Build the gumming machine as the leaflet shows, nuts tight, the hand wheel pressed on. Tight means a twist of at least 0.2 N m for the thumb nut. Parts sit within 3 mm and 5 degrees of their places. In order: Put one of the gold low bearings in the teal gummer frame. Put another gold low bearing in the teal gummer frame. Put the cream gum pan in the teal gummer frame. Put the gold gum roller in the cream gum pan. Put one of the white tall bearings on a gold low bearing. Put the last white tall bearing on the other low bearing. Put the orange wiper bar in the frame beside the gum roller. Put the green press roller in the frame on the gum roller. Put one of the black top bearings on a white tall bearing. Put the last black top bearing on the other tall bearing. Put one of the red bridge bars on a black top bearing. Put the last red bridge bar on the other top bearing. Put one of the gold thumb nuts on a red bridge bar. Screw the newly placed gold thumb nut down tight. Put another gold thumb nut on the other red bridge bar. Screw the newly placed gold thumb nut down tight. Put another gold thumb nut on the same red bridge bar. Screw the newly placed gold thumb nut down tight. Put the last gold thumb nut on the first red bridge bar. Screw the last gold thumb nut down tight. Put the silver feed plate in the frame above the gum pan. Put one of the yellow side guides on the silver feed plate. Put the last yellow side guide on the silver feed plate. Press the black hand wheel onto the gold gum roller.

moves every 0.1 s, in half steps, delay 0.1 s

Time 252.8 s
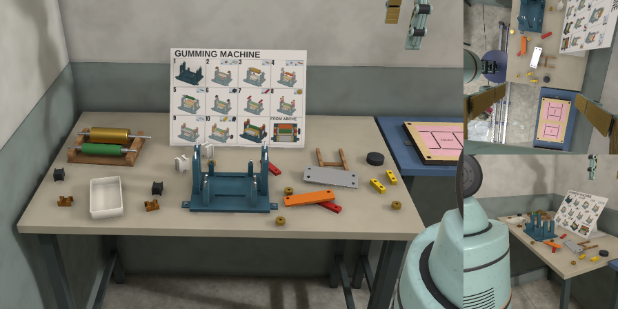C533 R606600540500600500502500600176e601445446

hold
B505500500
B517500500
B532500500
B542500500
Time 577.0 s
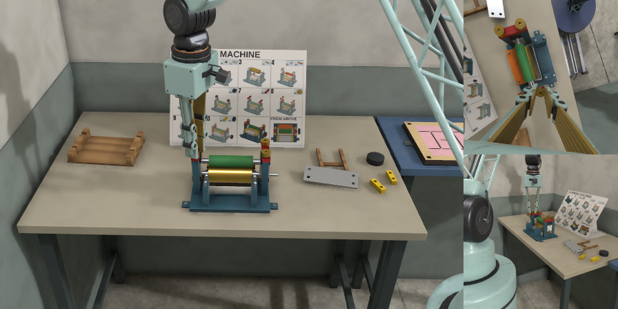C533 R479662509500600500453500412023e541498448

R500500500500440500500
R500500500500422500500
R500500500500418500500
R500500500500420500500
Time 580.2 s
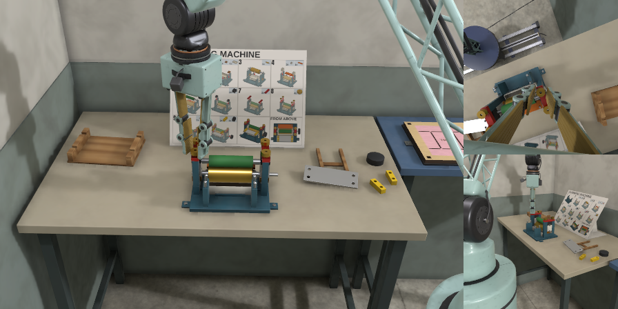C533 R479662509501600500410500544032e541498448

R500500500500422500500
R500500500500420500500
R500500500500424502500
R500500500500452502500
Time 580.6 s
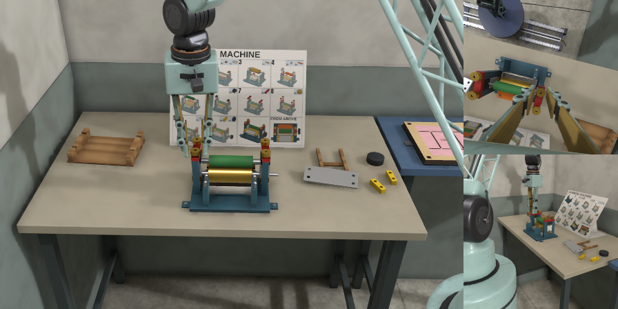C533 R479662509500600500401500484032e541498448

R500500500500484500500
hold
hold
R500500500500500500481
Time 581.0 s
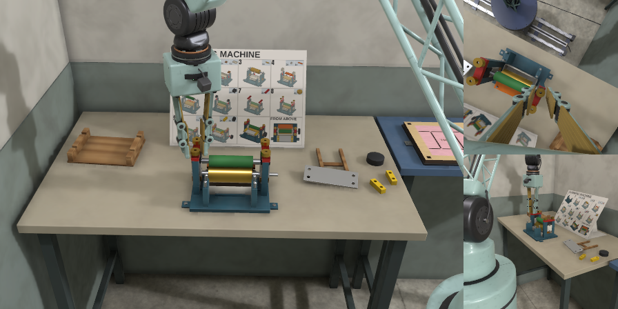C533 R479662509500600500405500470032e541498448

hold
hold
hold
hold
hold
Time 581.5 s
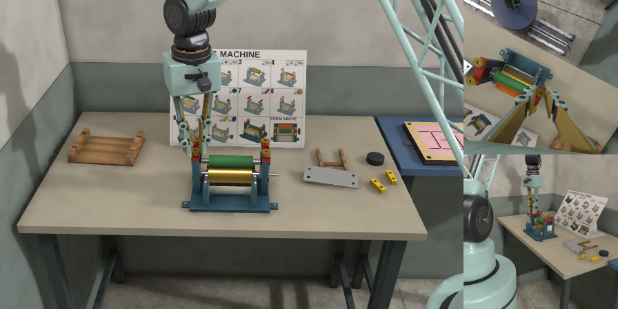C533 R479662509500600500405500470024e541498448

R500498500500504500500
R500498500500526500500
R500498500500552500500
R500500500500564500500
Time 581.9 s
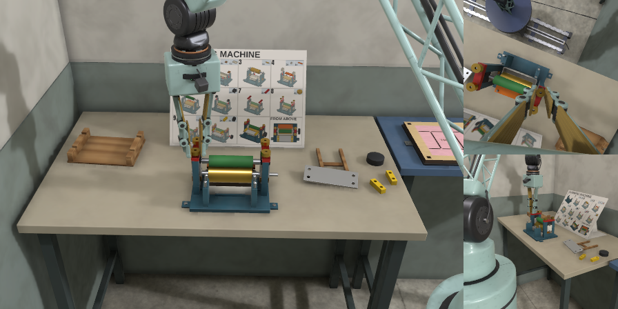C533 R479662509500600500401500484023e541498448

R500500500500566500500
R500500500500566500500
R502500500500562500500
R502498500500548500500
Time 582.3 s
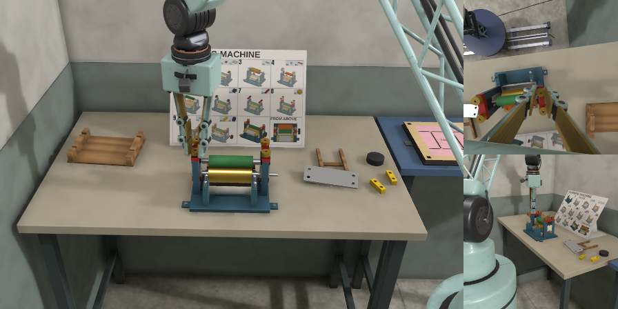C533 R479662509500600500406500534023e541498448

R500498500500530500500
R500498500500522500500
R500498500500522500500
R502498500500522500500
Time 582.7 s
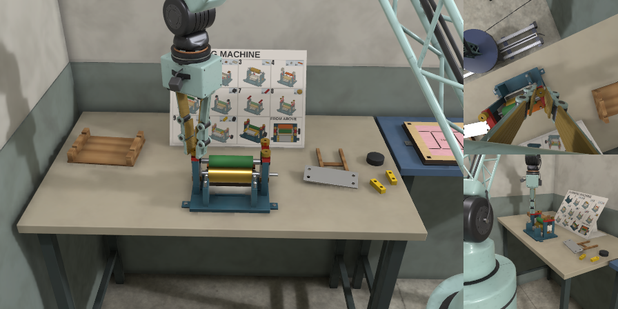C533 R479662509500600500417500556023e541498448

R502498500500524500500
R502498500500538500500
R500498500500556500500
R500498500500564500500
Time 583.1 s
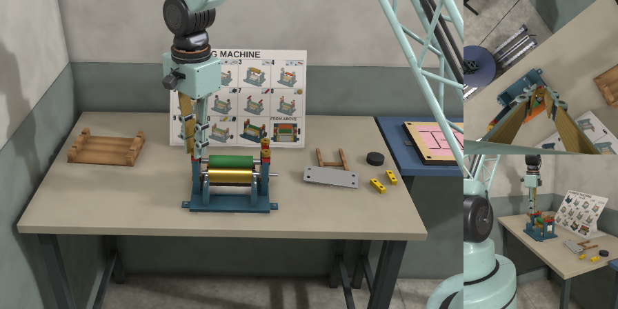C533 R479662509500600500435500576023e541498448

R502498500500564500500
R502498500500566500500
R502498500500566500500
R500498500500564500500
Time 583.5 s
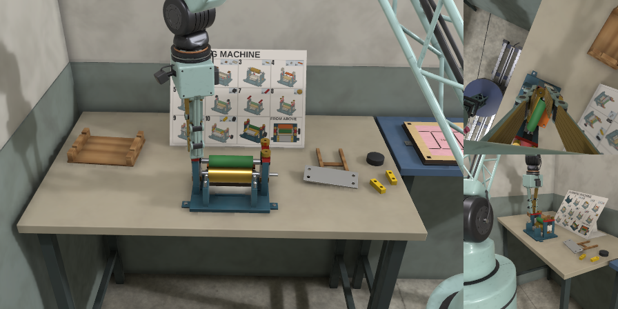C533 R479662509500600500480500598023e541498448

R500498500500562500500
R502498500500548500500
R502498500500532500500
R502498500500524500500
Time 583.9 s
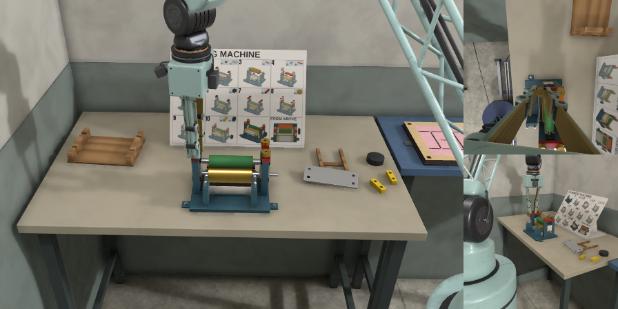C533 R479662509500600500521500598023e541498448

R500498500500520500500
R500498500500520500500
R502498500500524500500
R502498500500538500500
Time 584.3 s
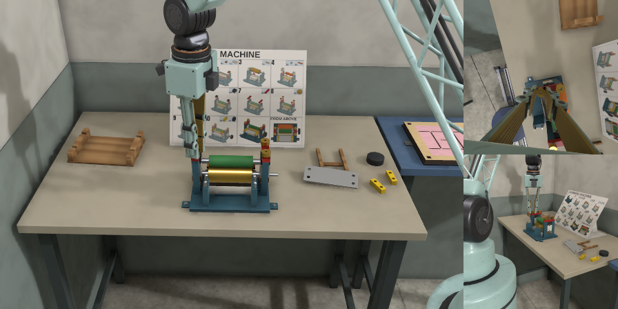C533 R479662509500600500538500593023e541498448

R502498500500556500500
R500498500500564500500
R500498500500566500500
R500498500500566500500
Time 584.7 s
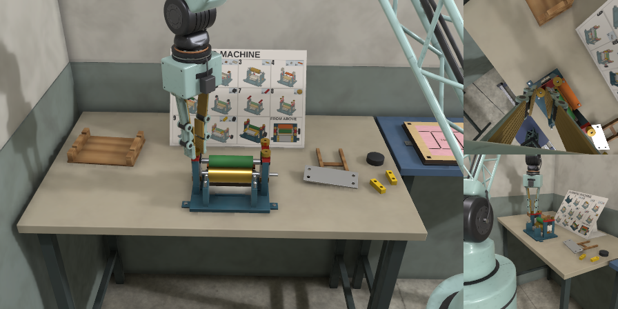C533 R479662509500600500573500568023e541498448

R502498500500562500500
R500498500500548500500
R500498500500532500500
R500498500500524500500
